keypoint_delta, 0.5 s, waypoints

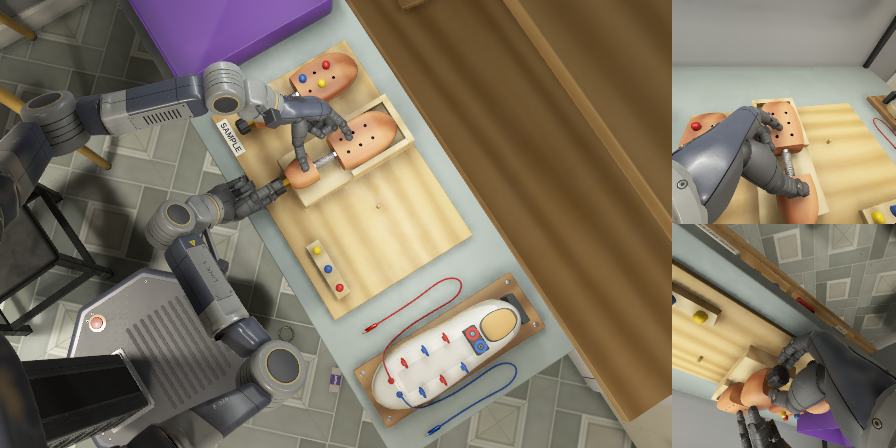R -104 1266 280, 85 15 51, -19 98 2, 37, tips 16 20 124, 24 73 125, 6 73 125, -10 40 64, -22 40 57. L -4 1228 347, 34 75 -57, -80 -8 -59, 61, tips 19 6 124, 15 -97 125, 6 -44 74, -10 -40 66, -21 -39 60. Base. Camera 1329, 1 99 16, 100 -1 0

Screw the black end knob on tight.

R501500502475518535524489459t500500500i500500500m500500500r500500502l500500502 L499516498512507514489501496t474481498i498500500m500500500r500500500l500500500 B500500500
